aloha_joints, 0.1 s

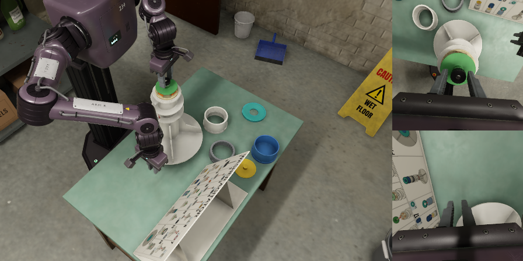R joints 113 56 -129 102 -69 8 53, 468 -318 873, 0 0 -100, -99 17 0, 15. L joints 155 -8 -127 100 -27 55 -151, 391 -88 1081, 0 0 -100, 0 -100 0, 39. Torso joints 698. Base. Camera 856 -755 1915, -26 52 -82, 88 48 2
[2.707, -0.144, -2.210, 1.742, -0.476, 0.967, -2.632, 0.35, 1.972, 0.981, -2.244, 1.789, -1.199, 0.138, 0.929, 0.14, 0.698, 0.000, 0.000, 0.000]

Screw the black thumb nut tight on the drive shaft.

[2.647, -0.117, -2.145, 1.726, -0.622, 0.945, -2.268, 0.40, 1.972, 0.982, -2.244, 1.788, -1.198, 0.138, 0.928, 0.14, 0.698, 0.000, 0.000, 0.000]
